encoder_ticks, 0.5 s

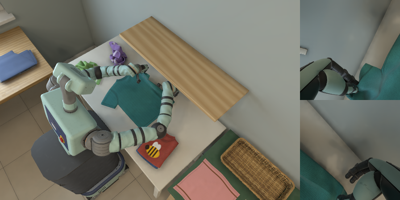R joints 83 44 -55 71 84 -89 69, 685 -170 39, -19 0 -98, 98 0 -19, 36, tips 12 15 104, 19 63 106, 3 63 105. L joints 73 22 -35 93 53 -128 81, 642 86 107, 16 33 -93, -99 7 -14, 0, tips 11 -35 105, 18 -43 106, 3 -39 105. Torso joints 143. Base. Camera 67 -651 1276, 34 39 -86, 76 -65 0
2989,2546,1424,2854,3007,1030,2831,36,12,15,104,19,63,106,3,63,105,2876,2303,1650,3104,2654,588,2972,0,11,-35,105,18,-43,106,3,-39,105,143,0,0,2048

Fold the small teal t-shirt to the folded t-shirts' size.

2975,2527,1419,2828,2990,1053,2815,34,13,16,104,18,62,105,3,62,105,2876,2303,1650,3104,2654,588,2972,0,18,-73,82,14,-16,91,5,-26,97,143,0,0,2048
